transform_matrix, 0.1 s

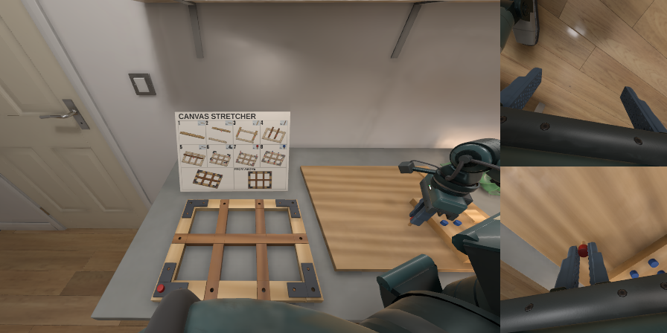R 217 -551 933, 0 -1 -100, 64 -77 1, 14. L 21 369 402, 1 -1 -100, -1 100 -1, 110. Base. Head -20 39. Camera 110 -29 1342, 73 -27 -63, -34 -94 0
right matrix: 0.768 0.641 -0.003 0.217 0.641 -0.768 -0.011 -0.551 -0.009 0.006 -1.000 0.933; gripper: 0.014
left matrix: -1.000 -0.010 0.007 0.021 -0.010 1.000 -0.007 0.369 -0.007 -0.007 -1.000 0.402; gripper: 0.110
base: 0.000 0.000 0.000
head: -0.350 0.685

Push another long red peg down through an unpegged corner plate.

right matrix: 0.767 0.641 -0.001 0.244 0.641 -0.767 -0.006 -0.506 -0.004 0.004 -1.000 0.933; gripper: 0.000
head: -0.347 0.686
